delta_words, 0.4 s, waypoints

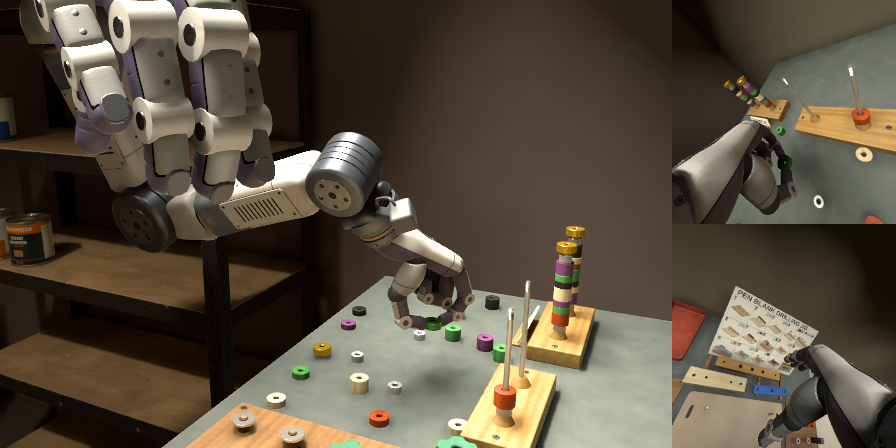R -74 32 258, 0 100 0, 69 0 -72, 96, tips 15 -12 123, 21 106 124, 4 106 125, -13 107 122, -28 104 102. L 113 317 707, 1 100 0, -93 1 -38, 8, tips 18 -31 106, 18 -63 108, 6 -44 63, -10 -42 56, -22 -41 51. Camera 387, 0 25 97, 100 0 0

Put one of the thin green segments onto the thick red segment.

R down 1 tipaway 0 L right 30 up 70 near 80 tipaway 0 close 8t499498499i501506498m500501501r500499500l500500500
